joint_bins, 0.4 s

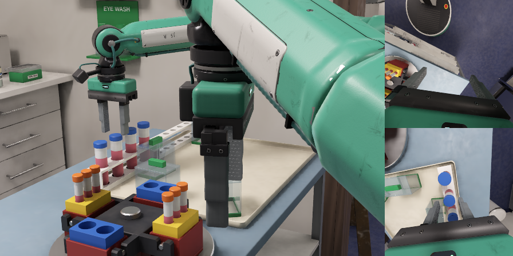R joints 96 37 -100 65 -83 87 -45, 739 -320 997, -1 -1 -100, 95 -30 -1, 46. L joints 107 75 -81 133 -69 105 -118, 379 328 1133, 0 0 -100, 0 100 0, 110. Torso joints 640. Base. Camera 306 843 1354, 20 -94 -28, -98 -20 -2

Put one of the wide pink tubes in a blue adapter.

123 128 127 128 126 123 128 107 128 128 128 128 128 128 128 255 128 128 128 128
